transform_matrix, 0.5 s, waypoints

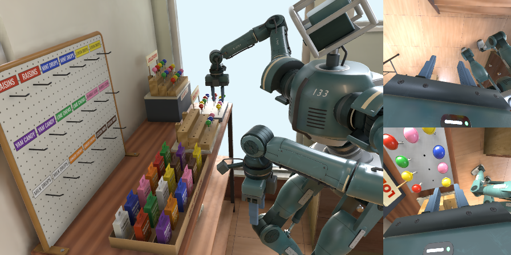R 165 -584 119, 0 1 -100, -82 57 0, 33. L 435 217 124, 0 0 -100, -72 -69 0, 53. Base. Camera 774 756 686, -29 -85 -44, -93 36 -9
right matrix: -0.571 -0.821 0.002 0.165 -0.821 0.571 0.008 -0.584 -0.008 0.003 -1.000 0.119; gripper: 0.033
left matrix: 0.691 -0.723 -0.003 0.435 -0.723 -0.691 0.001 0.217 -0.003 0.002 -1.000 0.124; gripper: 0.053
base: 0.000 0.000 0.000

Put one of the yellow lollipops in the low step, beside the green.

right matrix: -0.570 -0.822 -0.001 0.162 -0.822 0.570 0.003 -0.589 -0.002 0.003 -1.000 0.104
left matrix: 0.691 -0.723 -0.004 0.436 -0.723 -0.691 0.001 0.217 -0.004 0.002 -1.000 0.124
